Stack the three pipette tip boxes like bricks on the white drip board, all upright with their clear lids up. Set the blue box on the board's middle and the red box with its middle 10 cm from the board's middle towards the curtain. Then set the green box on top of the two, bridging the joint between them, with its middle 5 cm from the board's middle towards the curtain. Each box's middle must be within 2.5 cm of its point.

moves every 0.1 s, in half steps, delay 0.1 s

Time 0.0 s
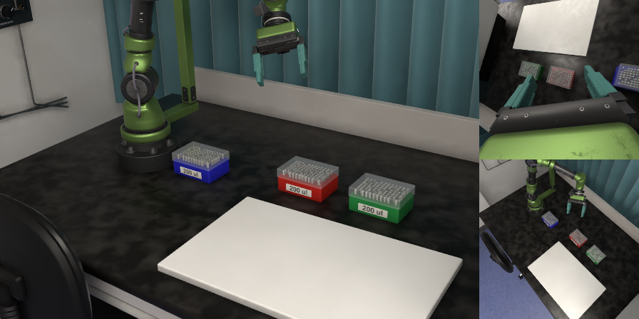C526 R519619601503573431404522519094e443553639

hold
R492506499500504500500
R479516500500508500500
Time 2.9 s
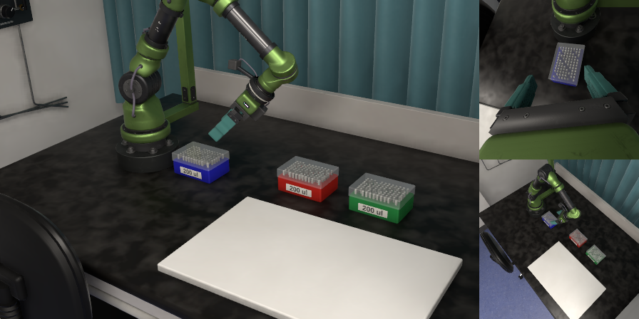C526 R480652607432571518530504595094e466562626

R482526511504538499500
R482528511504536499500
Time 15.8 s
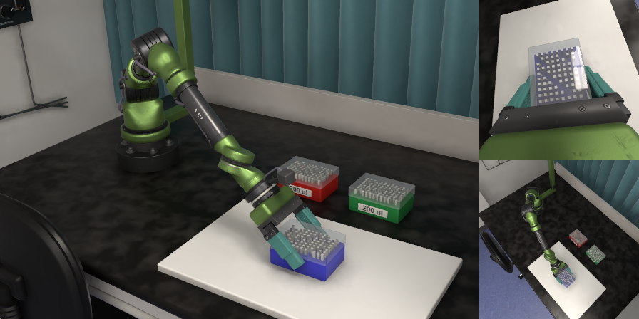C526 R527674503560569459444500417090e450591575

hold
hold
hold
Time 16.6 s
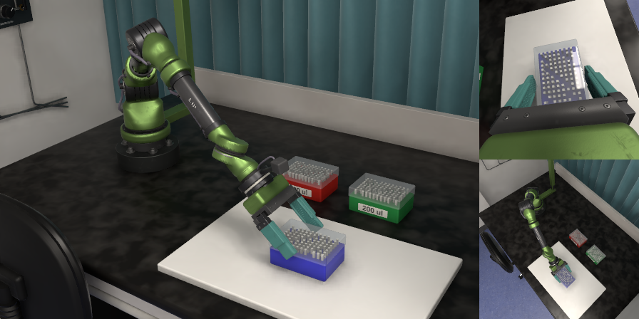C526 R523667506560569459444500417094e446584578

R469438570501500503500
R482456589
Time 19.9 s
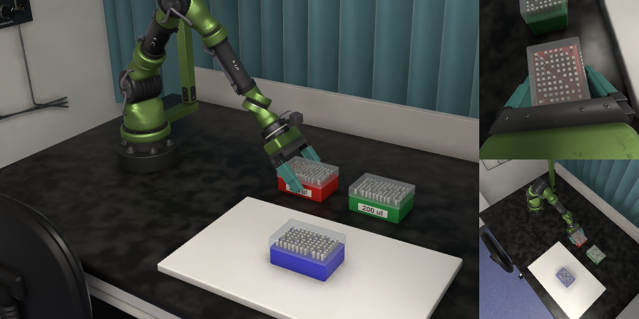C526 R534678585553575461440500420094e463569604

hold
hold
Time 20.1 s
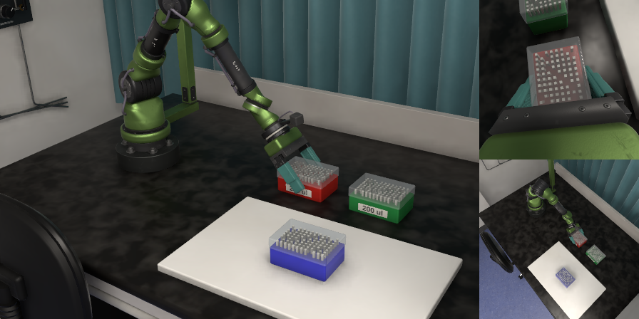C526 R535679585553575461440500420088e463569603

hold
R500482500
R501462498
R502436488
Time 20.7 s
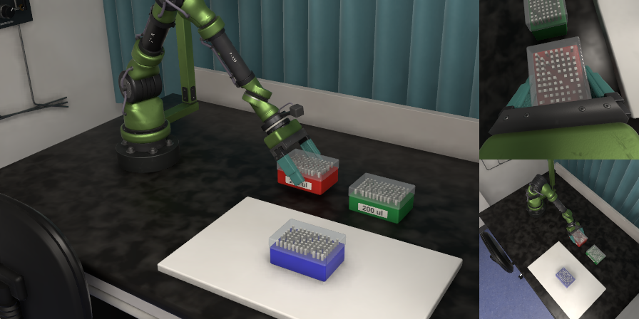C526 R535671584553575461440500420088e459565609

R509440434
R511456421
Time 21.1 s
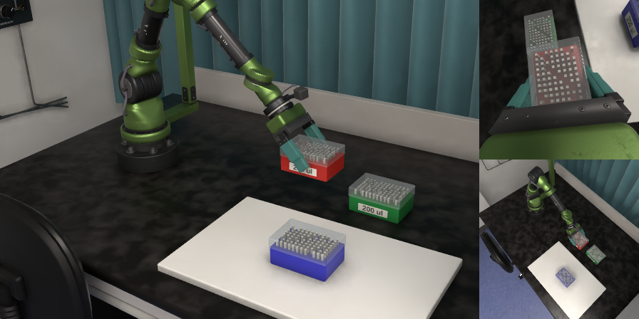C526 R536658571553575461441500419088e455560615

R511492403500500500500
R512498399500498500500
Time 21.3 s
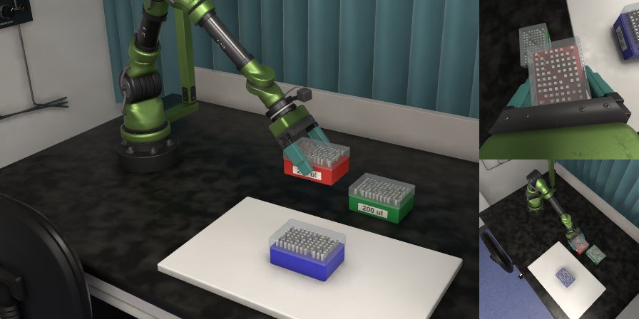C526 R538656561554575461442500419088e453563608

R511506396500496500500
R511514396
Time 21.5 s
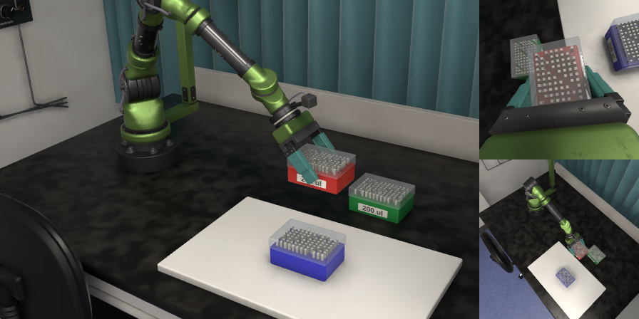C526 R539656550554575462442500419088e451567598

R511524403
R511532420498498499500
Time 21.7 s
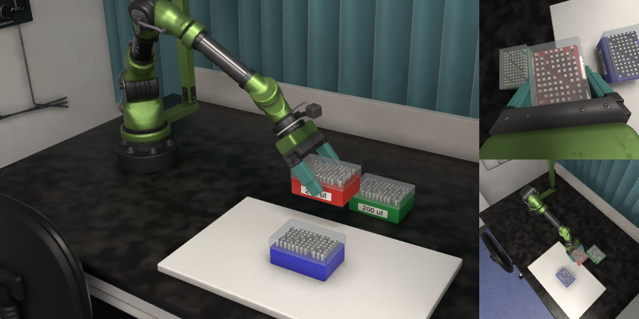C526 R540658539554575463443501418088e448574588

R508538444
R505536470
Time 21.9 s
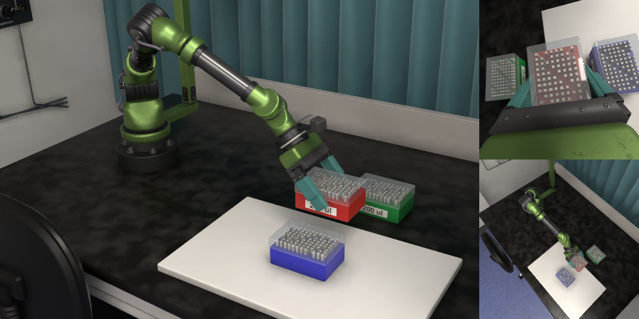C526 R541661530555575463443501418088e448581581

R504524489
R501512498
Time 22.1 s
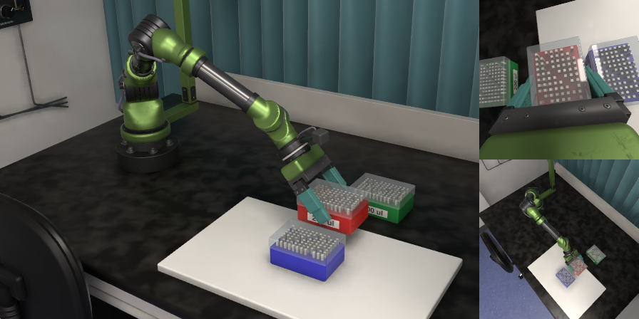C526 R542665526555575463443501418088e449585578

hold
hold
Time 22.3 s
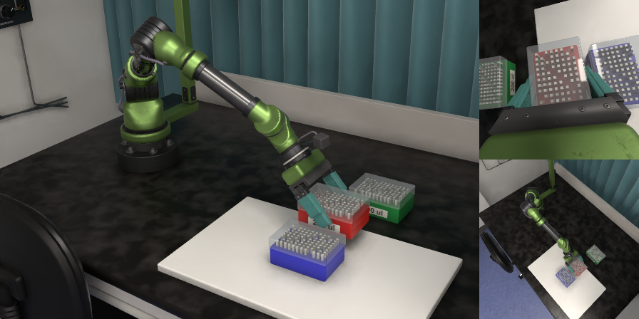C526 R542666526555575463443500418088e450586578

hold
R502510501
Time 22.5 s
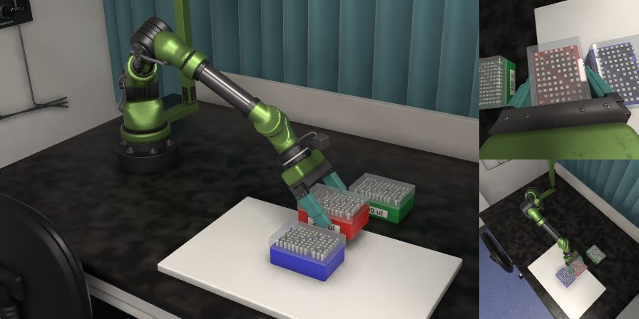C526 R542667526555575463443500418088e450586578

R502520501
R500528500
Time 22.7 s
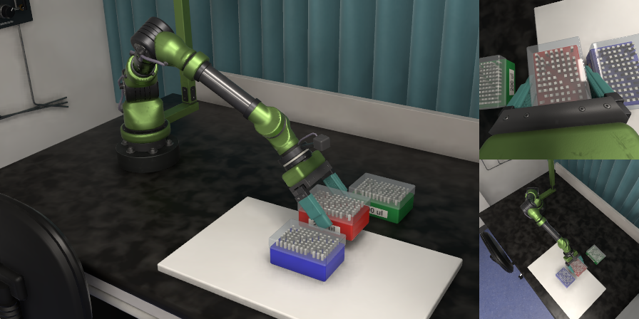C526 R542668526555575463444500417088e450586578

R500528500
R499524502
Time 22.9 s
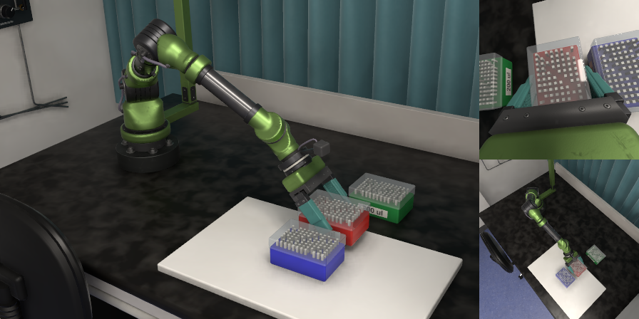C526 R542671526555575463443500418088e451587578

R500516500500498500510
R500510500
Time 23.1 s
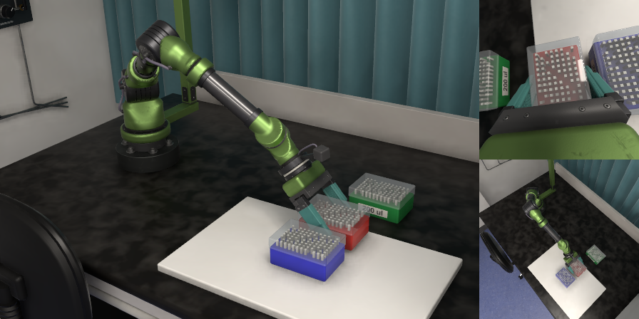C526 R542674526555575463444500417088e453588578

R500502500
hold
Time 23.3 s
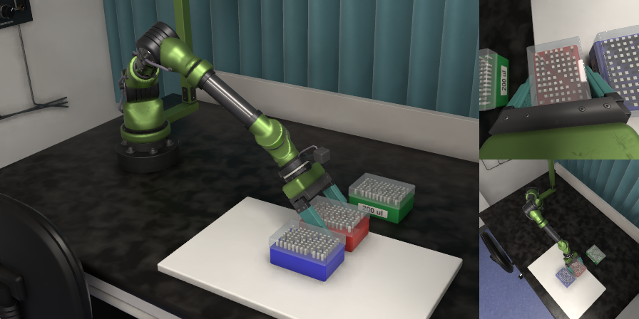C526 R542674526555575463444500417093e453589577

hold
hold
R492486506
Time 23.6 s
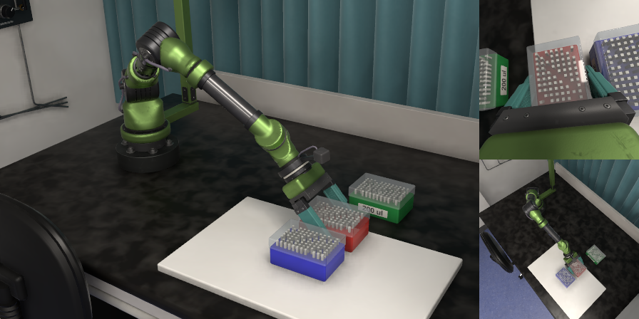C526 R542674526555575463444500417094e453589577

R484470511
R473450519
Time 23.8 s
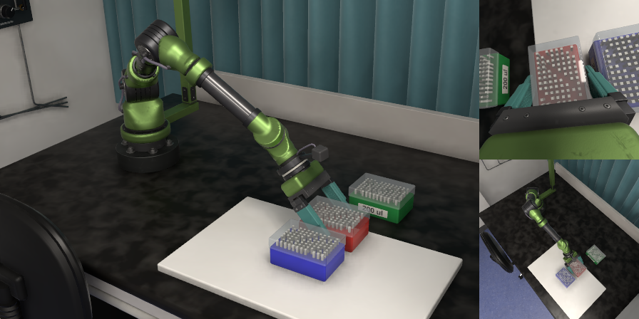C526 R540671527555575463444500417094e451586579

R464434526
R471426539
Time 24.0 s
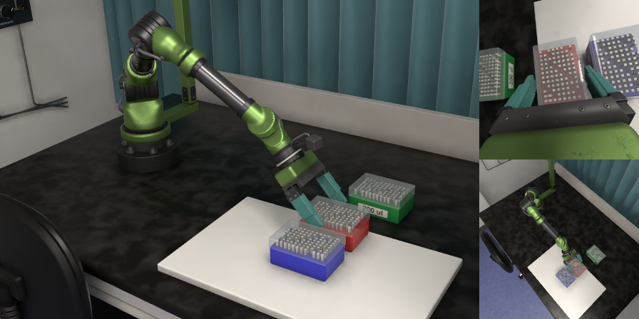C526 R538666529555575463444500417094e449583580

R486428554498502499500
R513446569497502497500
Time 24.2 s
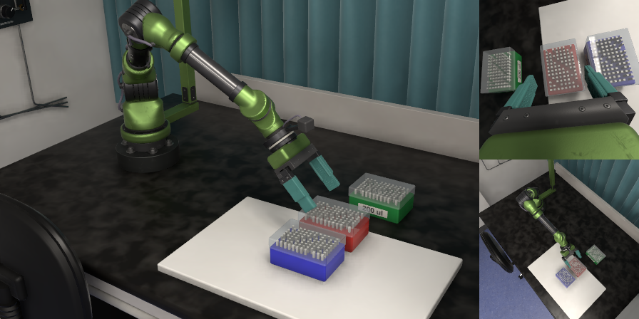C526 R535658533555575463444500417094e444577584

R538466576496502494500
R550484571494502492500
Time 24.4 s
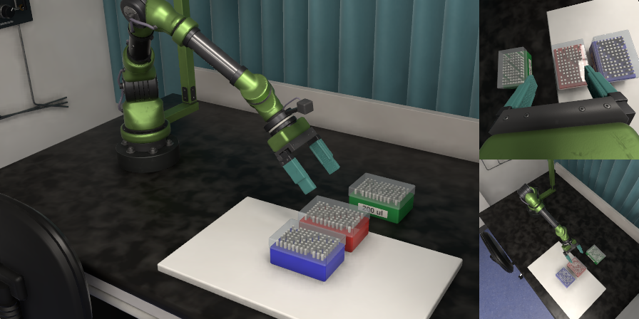C526 R538652543556573460443500418094e447569595

R553492564494502492500
R551496557496502492500e562486569
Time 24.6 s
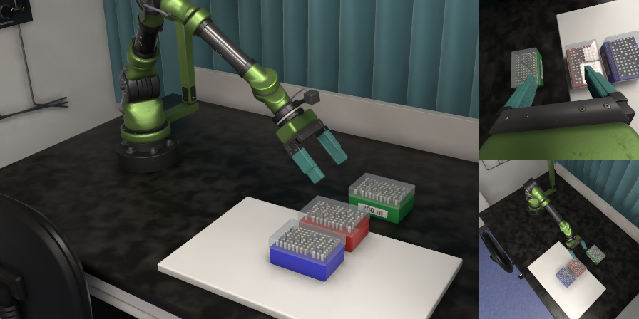C526 R543652549558570459443499418094e451567599

R545502548497502495500e541498536
R541506543496502494500e523506507
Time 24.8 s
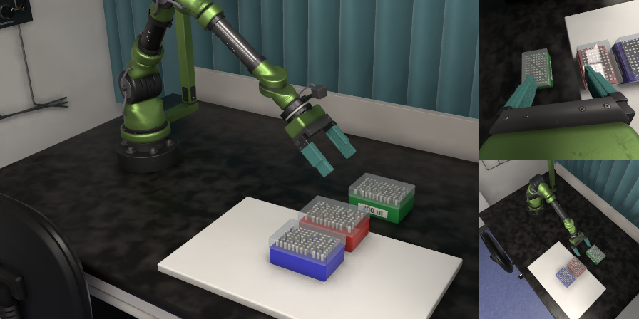C526 R548651554559568458442500418094e458565607

R542508539496502492500
R555520539496502492500
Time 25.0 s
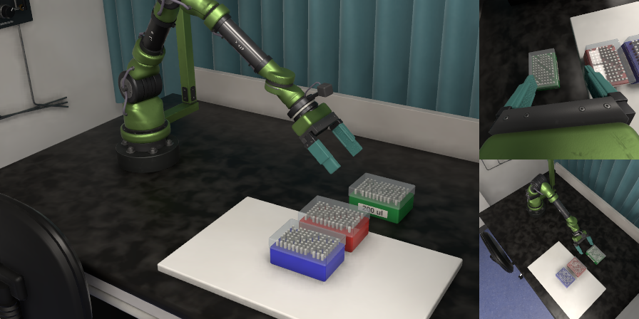C526 R552652559560566456442499419094e461566608

R564536536494504492500
R553544524496502492500
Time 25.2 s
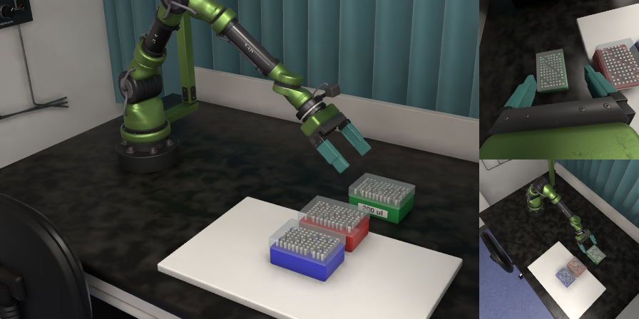C526 R560656564562563454440500420094e467570606

R535542507497500495500
R520530496
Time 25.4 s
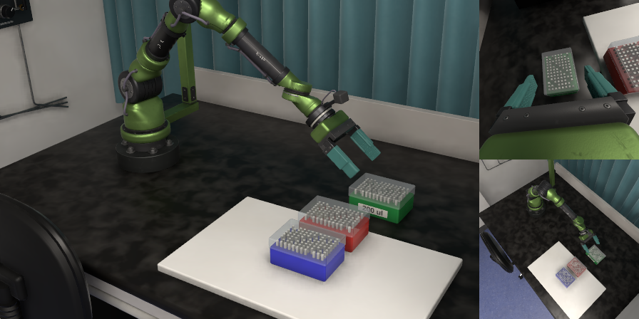C526 R564660565563562453440500420094e469573604

R509516497
hold
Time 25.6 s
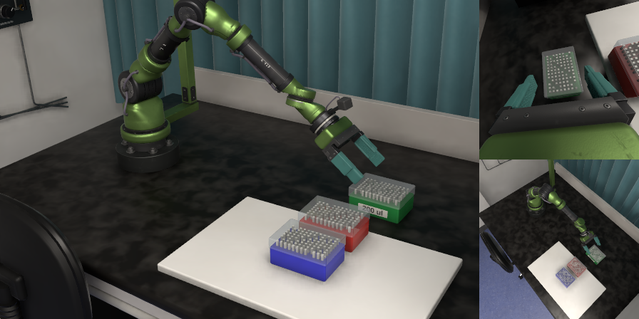C526 R566663564563562453440500420094e471576602

hold
R501500498
hold
